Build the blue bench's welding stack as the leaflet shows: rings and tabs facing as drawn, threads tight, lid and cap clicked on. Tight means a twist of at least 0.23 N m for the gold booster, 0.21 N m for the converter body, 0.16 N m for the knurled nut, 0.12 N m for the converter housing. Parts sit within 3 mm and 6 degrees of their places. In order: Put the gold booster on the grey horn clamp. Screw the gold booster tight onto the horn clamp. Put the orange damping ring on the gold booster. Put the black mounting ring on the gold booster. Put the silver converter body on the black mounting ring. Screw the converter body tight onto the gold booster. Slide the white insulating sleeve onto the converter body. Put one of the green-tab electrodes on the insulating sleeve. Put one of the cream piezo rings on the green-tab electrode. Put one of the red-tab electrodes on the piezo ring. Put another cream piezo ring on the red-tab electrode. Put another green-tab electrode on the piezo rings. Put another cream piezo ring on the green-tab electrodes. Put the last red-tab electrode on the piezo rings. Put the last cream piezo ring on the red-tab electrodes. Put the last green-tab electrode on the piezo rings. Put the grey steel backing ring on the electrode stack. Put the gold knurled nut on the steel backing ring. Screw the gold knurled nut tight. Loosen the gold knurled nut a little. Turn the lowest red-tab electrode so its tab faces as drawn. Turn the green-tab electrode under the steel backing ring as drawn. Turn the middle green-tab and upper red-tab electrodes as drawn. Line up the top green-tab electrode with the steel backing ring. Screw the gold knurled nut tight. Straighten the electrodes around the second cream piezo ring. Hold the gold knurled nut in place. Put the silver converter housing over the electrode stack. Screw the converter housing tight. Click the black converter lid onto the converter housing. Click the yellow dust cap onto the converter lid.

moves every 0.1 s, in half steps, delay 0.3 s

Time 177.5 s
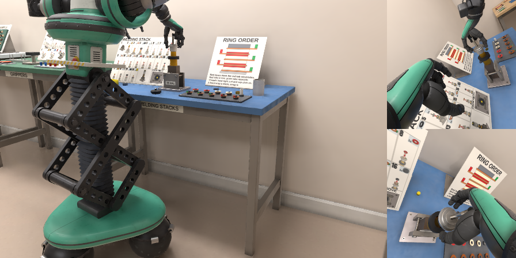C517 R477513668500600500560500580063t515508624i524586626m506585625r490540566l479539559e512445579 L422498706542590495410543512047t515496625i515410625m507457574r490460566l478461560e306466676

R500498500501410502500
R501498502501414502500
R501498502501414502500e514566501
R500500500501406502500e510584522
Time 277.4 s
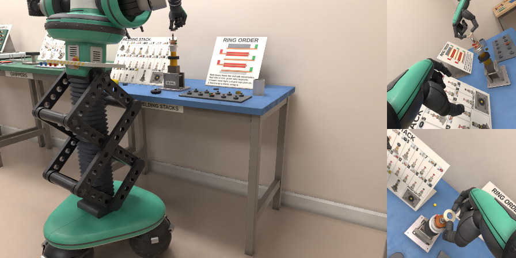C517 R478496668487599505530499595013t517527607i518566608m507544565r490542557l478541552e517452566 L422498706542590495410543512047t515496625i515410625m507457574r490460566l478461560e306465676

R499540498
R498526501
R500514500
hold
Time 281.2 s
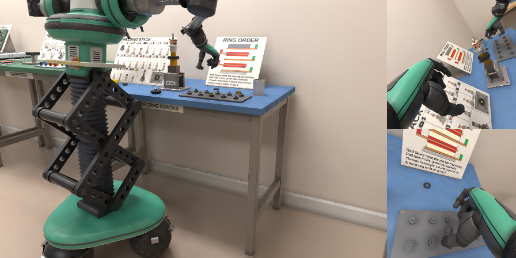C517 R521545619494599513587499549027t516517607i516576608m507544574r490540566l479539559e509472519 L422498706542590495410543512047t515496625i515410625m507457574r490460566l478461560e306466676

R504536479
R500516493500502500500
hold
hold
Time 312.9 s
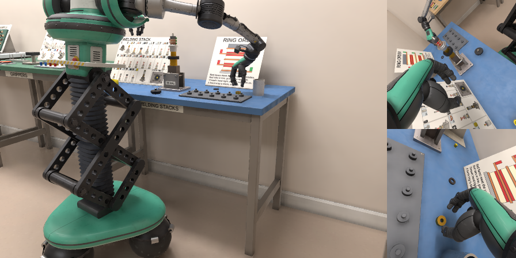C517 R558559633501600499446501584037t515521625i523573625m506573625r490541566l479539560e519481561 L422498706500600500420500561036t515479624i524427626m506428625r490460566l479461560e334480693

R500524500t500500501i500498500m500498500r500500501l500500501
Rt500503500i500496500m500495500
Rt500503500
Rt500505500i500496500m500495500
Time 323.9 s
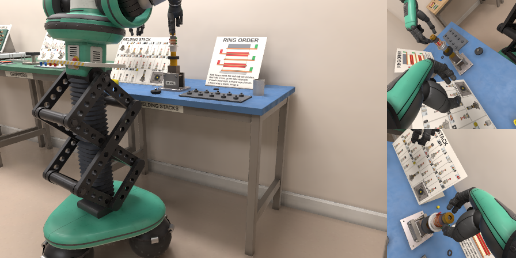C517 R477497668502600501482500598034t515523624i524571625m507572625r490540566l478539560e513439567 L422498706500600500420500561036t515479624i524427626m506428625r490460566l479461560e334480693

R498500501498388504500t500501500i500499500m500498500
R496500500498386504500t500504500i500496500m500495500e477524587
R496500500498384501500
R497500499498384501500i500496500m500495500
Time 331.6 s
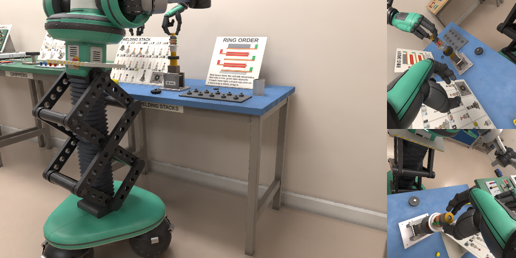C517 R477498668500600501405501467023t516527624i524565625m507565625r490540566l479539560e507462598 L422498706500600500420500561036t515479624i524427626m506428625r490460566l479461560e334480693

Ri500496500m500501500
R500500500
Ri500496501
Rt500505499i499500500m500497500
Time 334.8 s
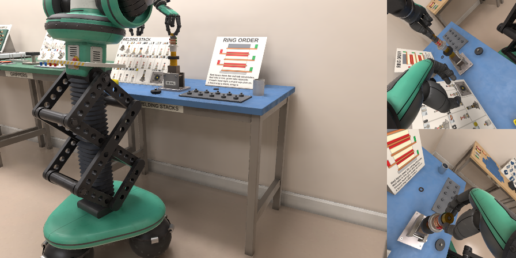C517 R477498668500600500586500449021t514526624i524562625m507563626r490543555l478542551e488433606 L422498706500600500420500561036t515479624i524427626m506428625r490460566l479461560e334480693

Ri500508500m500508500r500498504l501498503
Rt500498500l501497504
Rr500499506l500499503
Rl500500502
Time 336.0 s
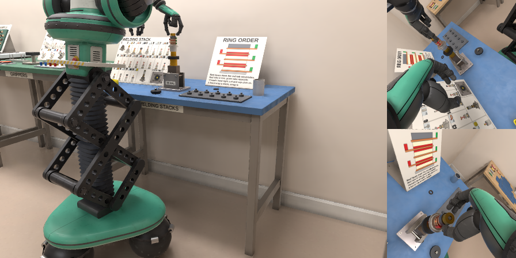C517 R477498668500600500600500494035t515522624i524572625m507572626r490541565l479540558e493429598 L422498706500600500420500561036t515479624i524427626m506428625r490460566l479461560e334480693

R498500501501386502500
R498498501501386502500
R498498501503388501500e551548420
R500500500503390501500
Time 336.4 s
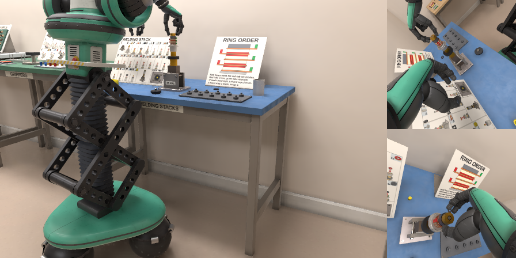C517 R477498668500600499572500569035t515522624i524572625m507572626r490540566l479540559e505432581 L422498706500600500420500561036t515479624i524427626m506428625r490460566l479461560e334480693

R500500500501396502500
R500500500501400502500
R500498500501402502500
R500498500499400503500e518578520 Le500502500
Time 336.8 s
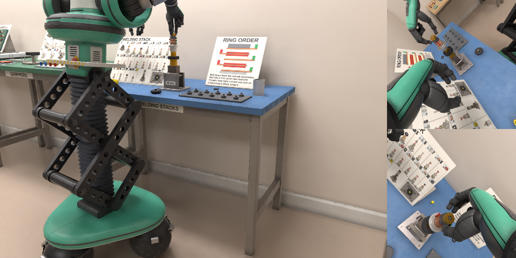C517 R476498668501600500503500600035t515522624i524572625m507572626r490540566l479540559e514442568 L422498706500600500420500561036t515479624i524427626m506428625r490460566l479461560e334480693

R500500500499396503500
R500502500499392503500
R498500501499388503500t500504500i500496500m500495500
R497500499497384502500t500505500i500495500m500494500
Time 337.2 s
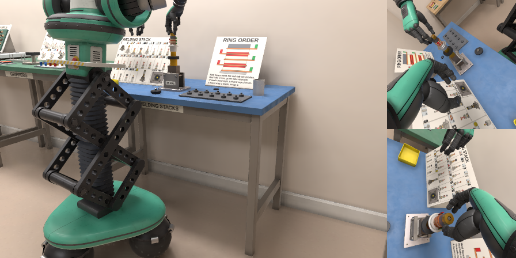C517 R477498668502600500437501578035t515522624i524572625m507572626r490540566l479540559e517456571 L422498706500600500420500561036t515479624i524427626m506428625r490460566l479461560e334480693

R496500498497384502500t500505500i500495500m500494500e461512601
R496500498497384502500t500504500i500494500m500494500
R499498498498398501500t500504500i500494500m500494500
R497498499498438501500t500499500i500494500m500494500
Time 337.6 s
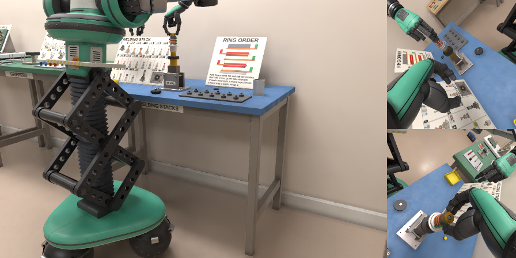C517 R477498668501600501400501509025t515526624i524567625m507566626r490540566l479540559e513461588 L422498706500600500420500561036t515479624i524427626m506428625r490460566l479461560e334480693

Rt500501500i499498500m500498499
Rt500507498i499498499m500498498
Rt501512497i499496498m499497498r500500497l500500498
Rt501514496i499495498m499495498
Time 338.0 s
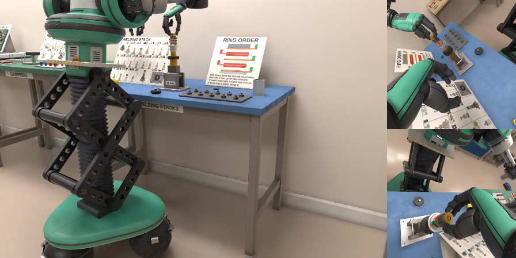C517 R476498668500600501407501462021t515526625i524562626m507561626r490540566l479540559e506462600 L422498706500600500420500561036t515479624i524427626m506428625r490460566l479461560e334480693

Rr500500497l501500497
Rr500500497
Rt502512497l501501498
R499498498500514500500r500500497l500500498e507494492
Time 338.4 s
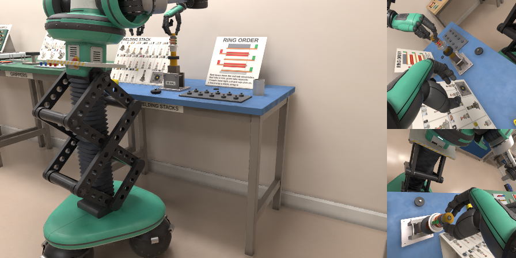C517 R477498668500600501407501462019t515528624i524562625m506561625r490540563l479540557e506462600 L422498706500600500420500561036t515479624i524427626m506428625r490460566l479461560e334480693

R499498498500554500500
R500498500500592500500r500501497l500500498e545494421
R500500500500612500500
R500498500501614502500
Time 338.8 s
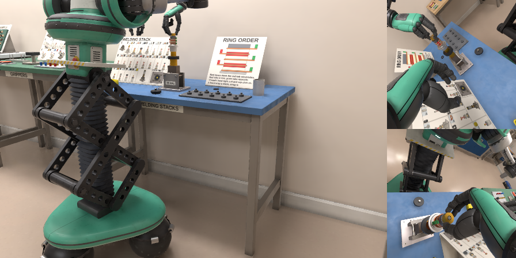C517 R477498668501600500405501469019t515528624i524562625m506561625r490540560l479540554e506462599 L422498706500600500420500561036t515479624i524427626m506428625r490460566l479461560e334480693

R500498500503614501500t501512497r500501498l500501498e531482406
R500498500503614501500
R500498500503608501500
R500498500501602502500r499502499l500501500e497452455
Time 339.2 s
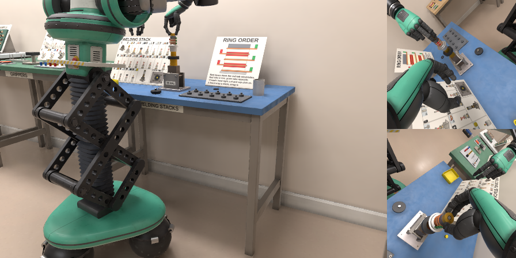C517 R477498668501600500415501553019t515528624i524562625m506561625r490541557l478540552e516459578 L422498706500600500420500561036t515479624i524427626m506428625r490460566l479461560e334480693

R498498501500600500500
R498498501502600499500
R498500501502602499500
R500500500501606497500
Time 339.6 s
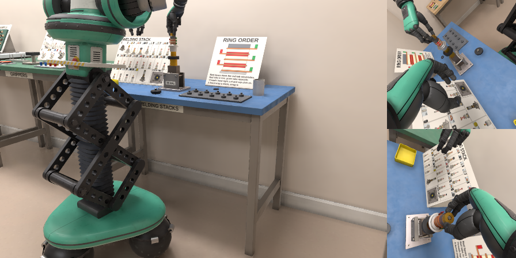C517 R477498668500600499473501596019t514528624i524562625m506562625r490543556l478542551e517451568 L422498706500600500420500561036t515479624i524427626m506428625r490460566l479461560e334480693

R500500500499612498500
R500498500499614498500e456452581
R500498500499616498500
R500498500498616497500e443466593
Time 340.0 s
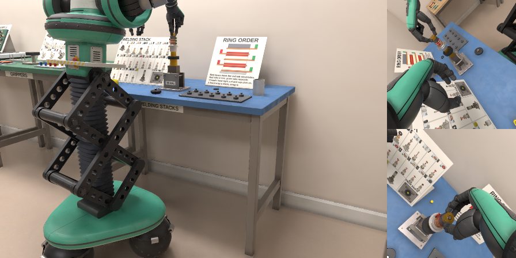C517 R477498668499600500546500589019t514529624i524562625m506562626r489543556l478542551e513442574 L422498706500600500420500561036t515479624i524427626m506428625r490460566l479461560e334480693

R500498500498616497500
R501500497498616497500e433480585
R501500497499616498500e420466574
R501498497499616498500e423472563
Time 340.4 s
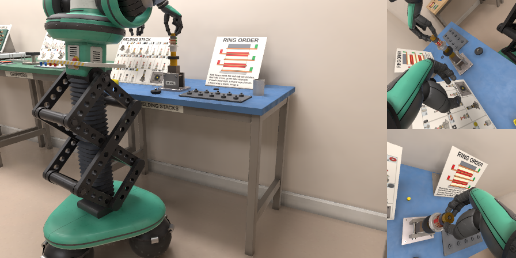C517 R477498668499600501596501528019t514528624i524562625m506562626r489543556l478542551e502436592 L422498706500600500420500561036t515479624i524427626m506428625r490460566l479461560e334480693

R499498498499590498500t501506499i500497499m500497499
R500498500499546498500t499500500i499500500m500501500
R502498499t500499500i500501500
Rt500498500i500502500m500501500
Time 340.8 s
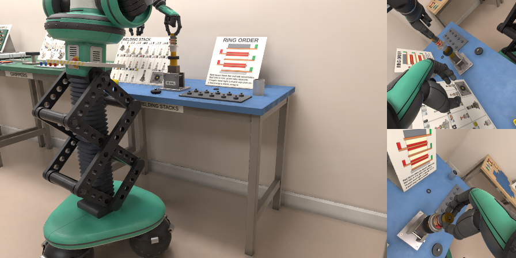C517 R477498668500600501589500454019t515528624i524563625m506562626r489543556l478542551e489432605 L422498706500600500420500561036t515479624i524427626m506428625r490460566l479461560e334480693

Rt501498500i500502500m500502500
Rt500498500i500503500m500503500
Rt500495500i500507500m500508500r500498504l501498502
Rt501497500r500499503l500499503
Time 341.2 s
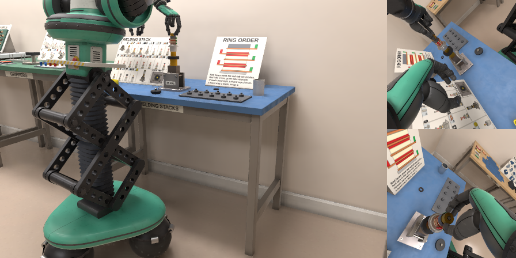C517 R477498668500600501586500449023t514526624i524564625m506563626r489543556l478542551e488433606 L422498706500600500420500561036t515479624i524427626m506428625r490460566l479461560e334480693

Rr500498507l501498505
Rl500499504
Rr500500504l500500502
Rr500500502l500500502
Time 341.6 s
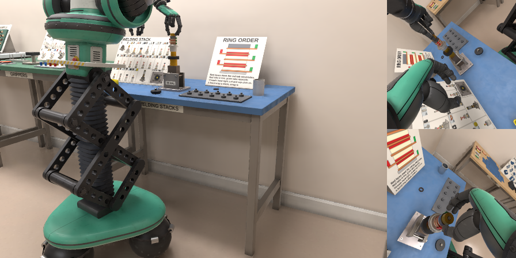C517 R477498668500600501586500449034t515522624i524571625m506571626r490541560l478540555e488433606 L422498706500600500420500561036t515479624i524427626m506428625r490460566l479461560e334480693

R500500500500476500500r500500502
R500500500500434500500
R500498500500400500500l501500501e539480443
R500498500500388500500r500500501l501500501
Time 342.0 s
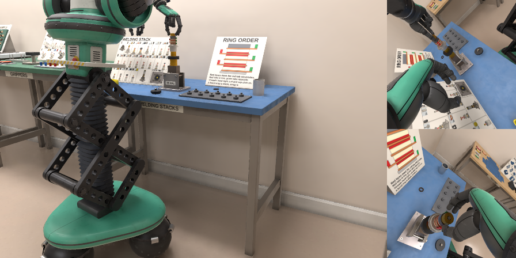C517 R477498668500600501587500450035t515522624i524571625m506572626r490541564l478540558e488433606 L422498706500600500420500561036t515479624i524427626m506428625r490460566l479461560e334480693

R500498500500386500500e554492421
R498500501500386500500
R498500501500386500500
R498500501501386502500e561536409
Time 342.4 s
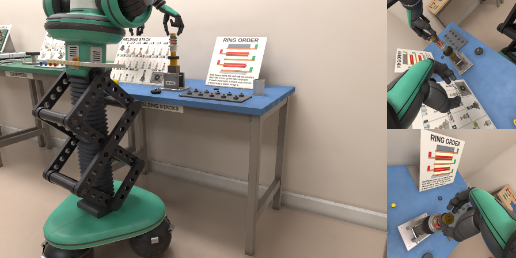C517 R477498668500600500596500527035t515522624i524571625m506572626r490541566l479539559e498430592 L422498706500600500420500561036t515479624i524427626m506428625r490460566l479461560e334480693

R500498500501386502500
R499498498501388502500
R499500498501394502500e534550443
R501500502501400502500
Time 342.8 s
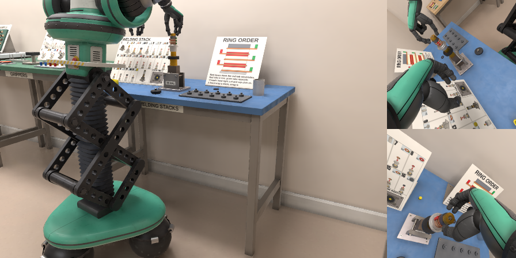C517 R477498669501600500555500583035t515522624i524571625m506572626r490541566l479539559e507434579 L422498706500600500420500561036t515479624i524427626m506428625r490460566l479461560e334480693

R501498502501402502500
R501498502499402503500e523578512
R500500500499398503500
R502502499499394503500
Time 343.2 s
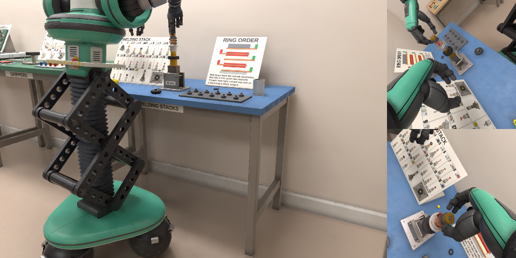C517 R476498668502600500475500597035t515522624i524571625m506572626r490541566l479539559e515446567 L422498706500600500420500561036t515479624i524427626m506428625r490460566l479461560e334480693

R500500500499388503500t500502500i500498500m500498500
R497500499498386504500t500505500i500495500m500494500
R496500498497384502500t500505500i500495500
R497500499498384501500t500505500i500495500m500494500e455508598
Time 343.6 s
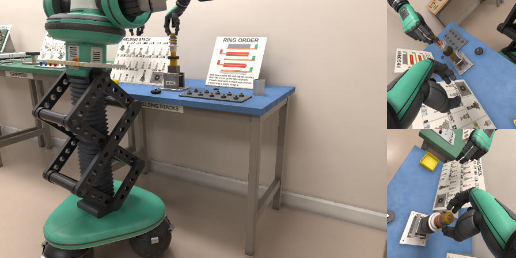C517 R477498668502600501416501555034t515522624i524571625m506571626r490541566l479539559e517459577 L422498706500600500420500561036t515479624i524427626m506428625r490460566l479461560e334480693

R497500499498388501500t500504500i500495500m500494500
R496498498497422502500t500504500i500495500m500494500
R496500498496464500500t500499500i500495500m500497500
Ri500494500m501500500
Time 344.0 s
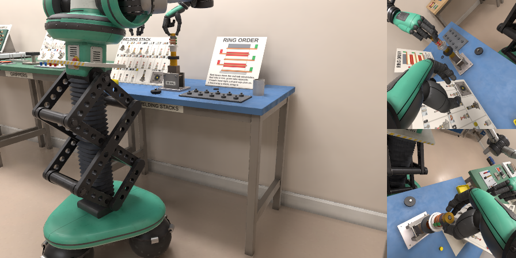C517 R477498668501600502401501486022t515527624i524565625m506564626r490541566l479539559e511462591 L422498706500600500420500561036t515479624i524427626m506428625r490460566l479461560e334480693

Rt499506499i500499500m500497499
Rt500511498i499498499m500495498r500500498l500500499
Rt500512497i499498498r500500497l501500497
Ri499497498
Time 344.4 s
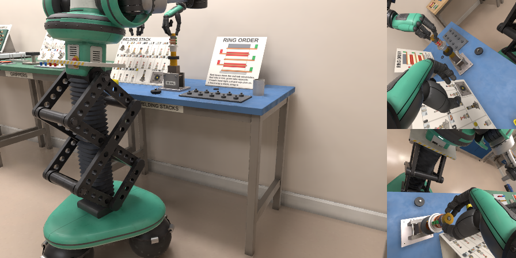C517 R476498668500600501408501462020t516526625i524561626m506562626r490541566l479539559e506462600 L422498706500600500420500561036t515479624i524427626m506428625r490460566l479461560e334480693

Ri499496499m500495498r500500497l501501498
R499498498500504500500t500511497i499495499m500494497r500500497l500500498
R500498500500536500500t501518495i499492498m500491496l500500498e520496470
R500500500500580500500t502523493i499490497m499489495r500500497l500500498
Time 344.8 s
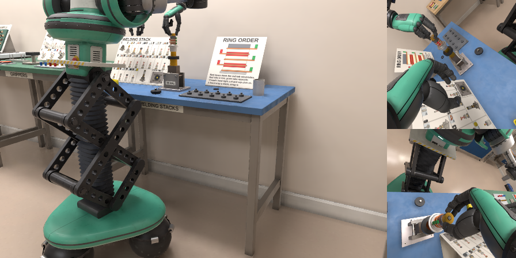C517 R477498668501600500407501462019t516527624i524562625m506561626r490540563l479540556e506462600 L422498706500600500420500561036t515479624i524427626m506428625r490460566l479461560e334480693

R500500500500608500500t502524492i498490496l500501498e550498407
R500498500501616502500t502526491i498489496m499487494r500501497l500501498
R500498500503616501500t503528490i498487496m500486494l500501498e535484404
R498498501503616501500i498487495r500501498
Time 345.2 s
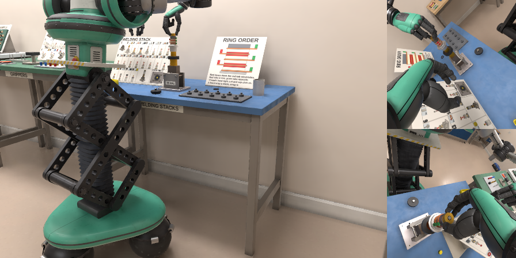C517 R477498668501600500400501498017t515528624i524561625m506561625r490540560l479540554e510462594 L422498706500600500420500561036t515479624i524427626m506428625r490460566l479461560e334480693

R498498501503610501500r500501498l500501499e513462426
R500498500501604502500t504528490
R500498500501602502500
R500498500502602499500
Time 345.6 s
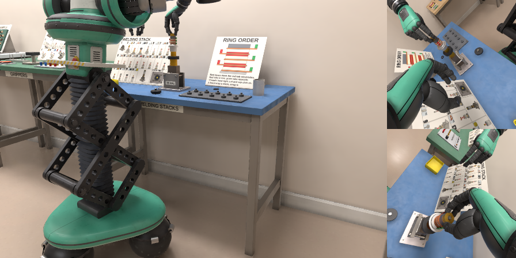C517 R477498668501600500437501577017t514529624i524560625m506561626r490542557l478541551e517457572 L422498706500600500420500561036t515479624i524427626m506428625r490460566l479461560e334480693

R498500501502602499500
R498500501500604500500e478448534
R500500500499608498500t506528490m499485493r500501499
R500500500499614498500
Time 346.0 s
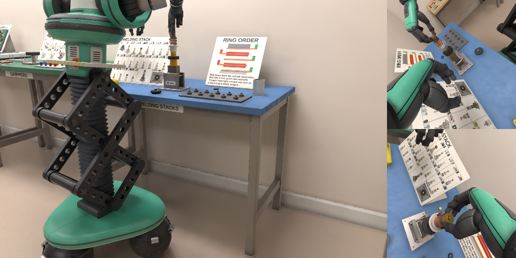C517 R477498668500600500494500600017t514529624i524560625m506561626r490542556l478542551e517450567 L422498706500600500420500561036t515479624i524427626m506428625r490460566l479461560e334480693

R500500500499616498500e453458587
R500500500499616498500
R501498497498616497500
R499500498498618497500e435484591
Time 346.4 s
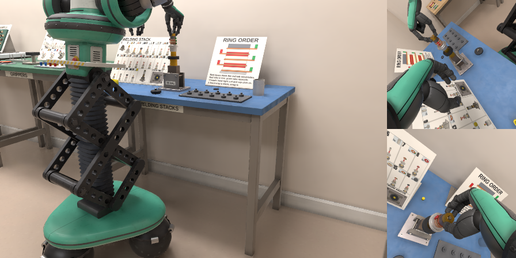C517 R477498668499600501573500569016t515529624i524561625m505560625r490543556l478542551e509439581 L422498706500600500420500561036t515479624i524427626m506428625r490460566l479461560e334480693

R499500498499612498500e422462573
R499498498499594498500e426462556
R499498498499576498500
R501498497499558498500
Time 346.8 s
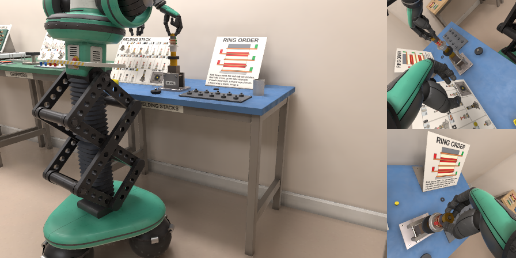C517 R477498668499600501600501495016t515529624i524561625m505560625r490543556l478542551e496434598 L422498706500600500420500561036t515479624i524427626m506428625r490460566l479461560e334480693

R501498497500544500500
R501498497500526500500
Rt509528489
hold
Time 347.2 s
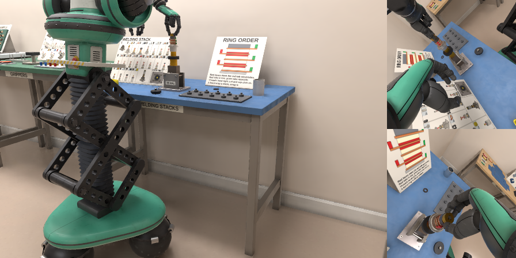C517 R477498668500600501588500453016t512529624i525560625m505561626r490543556l478542551e489433605 L422498706500600500420500561036t515479624i524427626m506428625r490460566l479461560e334480693

hold
Rt508520494i497491497m501489495
Rt502506499i499497499m500497499
Rt500499500i500501500m500501500
Rt500499500i500501500m499501500
Rt500499500i500502500m499502500
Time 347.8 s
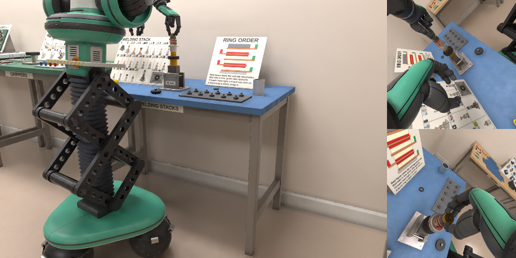C517 R477498668500600501586500449017t512528624i524560625m506561626r490543556l478542551e489433606 L422498706500600500420500561036t515479624i524427626m506428625r490460566l479461560e334480693

Rt500499500i500502500m500502500
Rt501495500i500506500m500507500r500499502l500499501
Rt502494499i500509500m501508499r500499504l501498503
Rt503497499i499507500r500498507l501498506
Rt502500500m501503500l500500504
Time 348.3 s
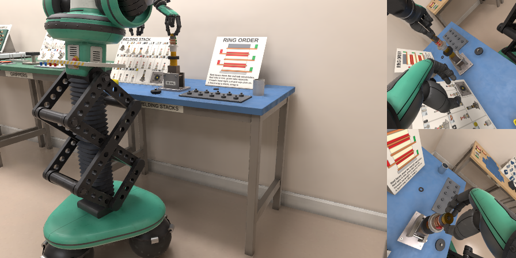C517 R477498668500600501586500449022t512526625i525563625m504563626r490543556l478542551e489433606 L422498706500600500420500561036t515479624i524427626m506428625r490460566l479461560e334480693

Rr500500502l500500502
Rr500500502l500500502
R500500500500490500500r500500502
R500500500500452500500e514486476
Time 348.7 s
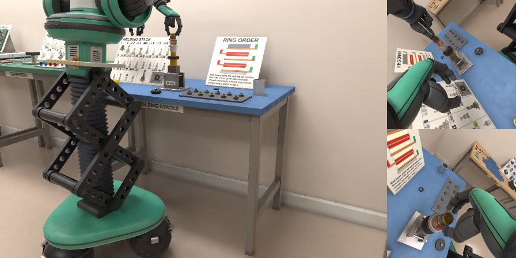C517 R477498668500600501586500449035t514522624i524571625m506571625r490541563l478540556e489433606 L422498706500600500420500561036t515479624i524427626m506428625r490460566l479461560e334480693

R498500501500414500500t501504500i500497500m500496500r500500502l501499502
R500498500500394500500t501505500i500496500m500494500e541482439
R500498500500400500500t500505500i500496500m500494500
R500498500500438500500t500504500i500496500m500494500
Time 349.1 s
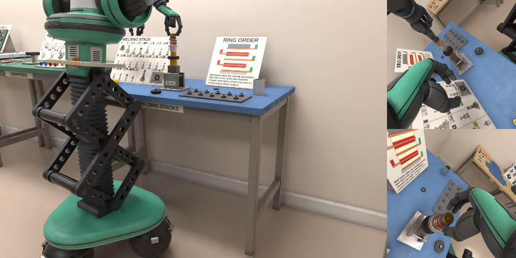C517 R477498668500600501592500461034t514522624i524571625m506572626r490541564l478540558e490432604 L422498706500600500420500561036t515479624i524427626m506428625r490460566l479461560e334480693

R500498500500476500500t500504500i500496500m500494500
Rt500499500i500496500m500494500
Ri500496500m500499499
Ri500495500
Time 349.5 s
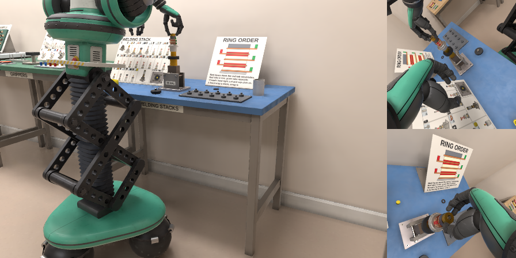C517 R477498668500600500597500523024t515527625i524566625m506564626r490541566l479539560e498430593 L422498706500600500420500561036t515479624i524427626m506428625r490460566l479461560e334480693

R499500498i500495500
Rt500505499i499499499m500497499
Rt501510498i499498499m500495499r500500498l500501498
R499500498500510500500t501515497i499495498m500492498r500500497l500500497
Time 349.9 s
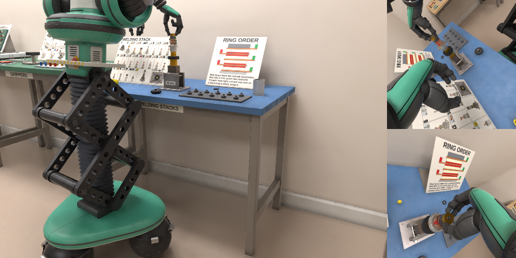C517 R477498668500600500597500525021t515525625i524562626m506562625r490541566l479539560e498430592 L422498706500600500420500561036t515479624i524427626m506428625r490460566l479461560e334480693

R500500500500550500500t502521493i498490496m500489495e473498534
R500500500500584500500t501518495i498491497m500490496r500500497l501500497
R499500498500588500500t503519494i498490497m500489495r500500497
R501498497500572500500t507520494m499487495l501501498
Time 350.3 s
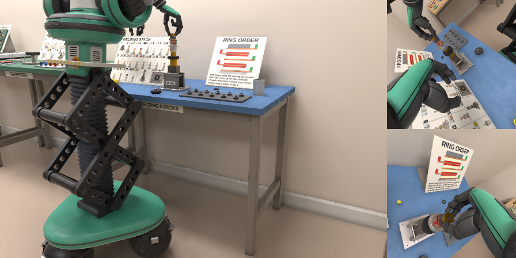C517 R477498668500600501598500519018t515528624i524562625m506561626r490541563l479539557e498430593 L422498706500600500420500561036t515479624i524427626m506428625r490460566l479461560e334480693

R500498496500558500500t510523493i498490497m499485494r500500497l500500498e476508530
R497500495500546500500t512526491i498490496m498483492l500500498
R498498497500526500500t513527490i498489496r500501497l500500498
Ri497488495m499486493l500501498
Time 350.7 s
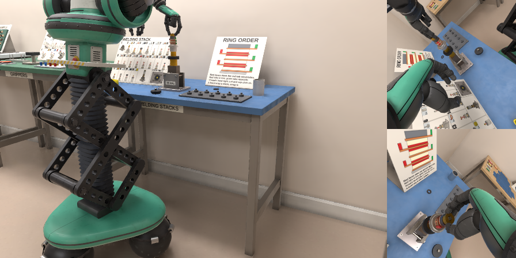C517 R477498668500600501593500463017t509529624i524559625m507562626r490540560l479540555e491432603 L422498706500600500420500561036t515479624i524427626m506428625r490460566l479461560e334480693

Ri497487495m500488494
Rt513526491r499501499l500501499
Rt509519495i498490497m499491496
Rt502506499i499497499m500497499r501500500
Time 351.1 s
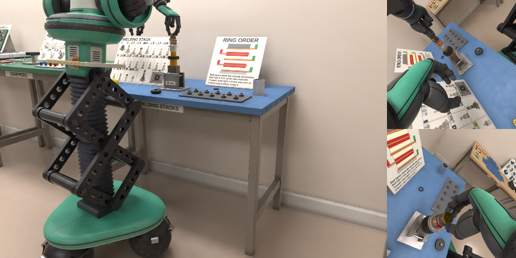C517 R477498667500600500586500449015t510530624i524561625m506559625r490542557l479541551e489433605 L422498706500600500420500561036t515479624i524427626m506428625r490460566l479461560e334480693

Rt499500500i500501500m500501500r501499501l500499501
Rt500499500i500502500m500501500
Rt501499500i500502500m500502500
Rt501498500i500502500m500502500
Rt503495500i500506500m500508500r499500501l501500501
Rt505492500i499508500m500510500r499499502l500500503
Rt504496500m500507500r499501504l500499503
